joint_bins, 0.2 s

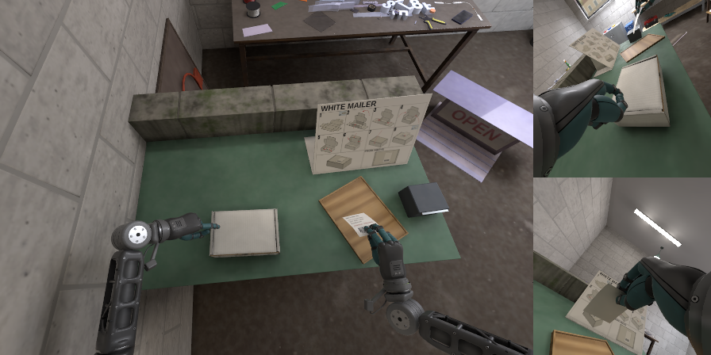R joints -38 66 -35 114 78 69 -38, 321 -326 1057, 84 4 -54, 54 3 84, 0, tips 15 43 124, 24 53 125, 7 54 125, -10 42 56. L joints -14 15 3 108 54 -77 -64, 376 207 975, -1 -10 -99, -43 90 -9, 0, tips 33 -78 95, 29 -110 122, 5 -40 64, -10 -38 59. Torso joints 601. Base. Head -5 66. Camera 219 -5 1742, 41 -4 -91, -9 -100 0

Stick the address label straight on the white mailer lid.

134 106 120 135 122 118 105 0 128 128 128 128 128 128 128 128 128 128 128 128 131 129 125 130 121 127 133 0 128 128 128 128 128 128 128 128 128 128 128 128 128 128 128 128 128 128
